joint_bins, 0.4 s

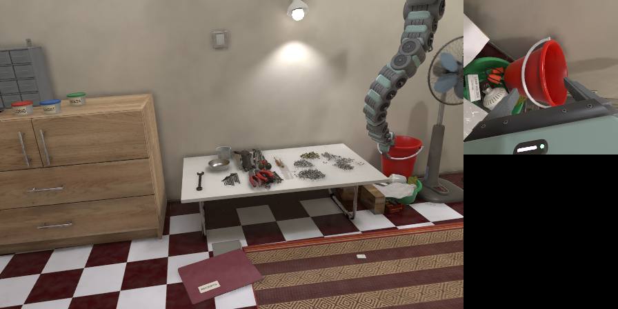R joints 52 -11 -15 18 -21 6 78, 423 -97 326, 60 -61 -51, 34 -38 86, 110. Torso joints 24. Base. Camera -1467 1013 1065, 94 -8 -34, -10 -99 -6

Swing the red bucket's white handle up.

139 128 129 125 125 132 124 255 129 128 128 128
